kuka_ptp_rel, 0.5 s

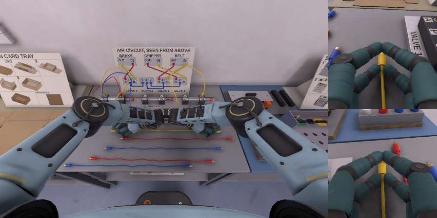R joints 72 5 -128 60 69 -113 -108, 442 -261 36, -10 -93 -35, -99 11 0, 0, tips 19 -6 132, 19 6 133, -19 9 132, -19 -9 132. L joints 72 0 -131 58 -109 112 71, 445 240 36, -6 93 -35, 100 7 0, 0, tips 19 6 131, 19 -6 132, -19 -10 131, -19 9 132. Torso joints 733. Base. Head 0 53. Camera 129 0 625, 60 0 -80, 0 -100 0

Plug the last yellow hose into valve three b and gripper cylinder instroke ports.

R: PTP_REL {A1 23.52, A2 22.17, A3 9.24, A4 39.70, A5 15.09, A6 5.69, A7 16.59}
L: PTP_REL {A1 23.25, A2 21.81, A3 11.45, A4 39.58, A5 14.38, A6 -5.87, A7 17.83}
SET_torso({t1 -1.2})
